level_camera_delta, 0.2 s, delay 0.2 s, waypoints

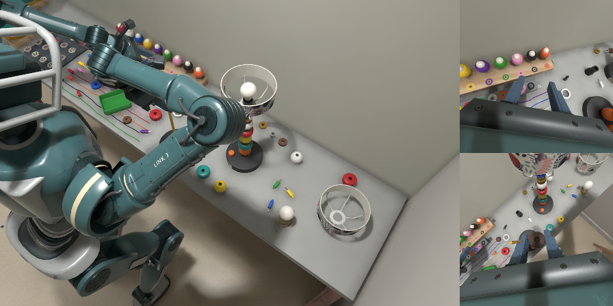R -165 694 587, 49 85 18, 37 -1 -93, 31. L -282 865 925, 65 71 28, 39 0 -92, 47. Base. Camera 1026, 0 85 53, 100 1 0

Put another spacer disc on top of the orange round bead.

R446529555509503478494 L500501500500500500500 B499500500
